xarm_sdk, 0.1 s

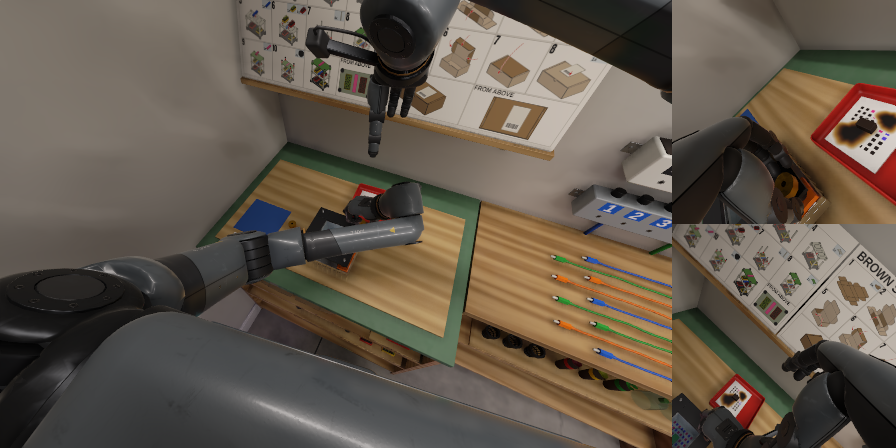R 503 49 453, 0 0 -100, 100 0 0, 96, tips 17 -13 122, 29 106 123, 6 107 125, -18 107 121. L 545 59 101, 0 -1 -100, -36 -93 1, 35, tips 17 -21 123, 26 -72 125, 6 -73 125, -13 -40 66. Base. Head 16 56. Camera 119 19 711, 54 15 -83, 28 -96 0
right.set_servo_cartesian([503.1, 48.5, 453.4, -180.0, 0.0, 90.0])
right.set_gripper_position(850)
right.move_thumb(16.8, -12.7, 121.9)
right.move_index(29.1, 106.0, 123.5)
right.move_middle(5.6, 107.0, 124.6)
right.move_ring(-18.0, 106.8, 121.1)
left.set_servo_cartesian([544.5, 59.2, 101.4, 179.6, -0.4, -20.9])
left.set_gripper_position(307)
left.move_thumb(16.6, -21.2, 123.2)
left.move_index(25.8, -72.2, 124.6)
left.move_middle(5.6, -72.5, 124.5)
left.move_ring(-13.1, -40.5, 66.4)
base.move(0.0, 0.0, 0.0)
head.move(16.0, 56.0)

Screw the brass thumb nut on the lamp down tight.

right.set_servo_cartesian([503.0, 49.3, 453.2, -180.0, 0.0, 90.0])
left.set_servo_cartesian([544.0, 59.9, 101.3, 180.1, 0.0, -18.9])
left.move_thumb(16.7, -20.9, 123.1)
left.move_index(26.2, -71.5, 124.6)
left.move_middle(5.6, -72.4, 124.6)
left.move_ring(-13.2, -40.6, 66.5)
